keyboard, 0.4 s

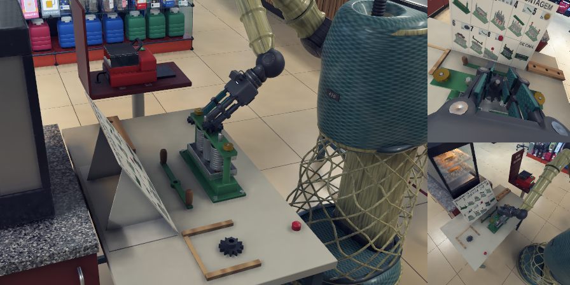R 27 755 1422, -72 63 -30, -38 0 93, 27. Base. Camera 969, 2 51 86, 100 -4 0

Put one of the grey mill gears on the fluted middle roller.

> f9 x12
